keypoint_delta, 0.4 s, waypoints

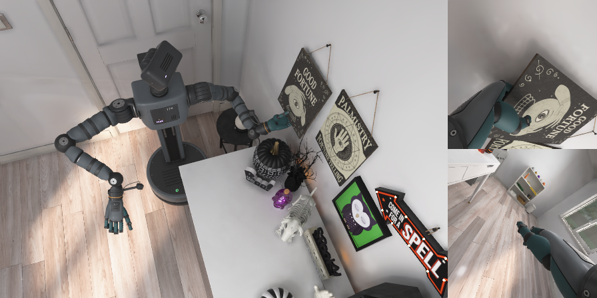R -432 1471 387, -15 96 -23, 11 -21 -97, 0, tips 65 96 80, 23 80 105, 5 84 111, -13 79 106, -31 68 91. L 351 1290 882, 41 -90 -14, -83 -31 -46, 27, tips 15 -26 124, 21 -70 125, 4 -66 125, -12 -67 121, -28 -68 109. Camera 2317, 2 89 46, 100 -2 0

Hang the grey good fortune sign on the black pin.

R500500500500500500500500500t500500500i500499500m500500500r500500500l500500500 L504536509521511492512512490t500500500i500504500m500500500r500500501l500499500
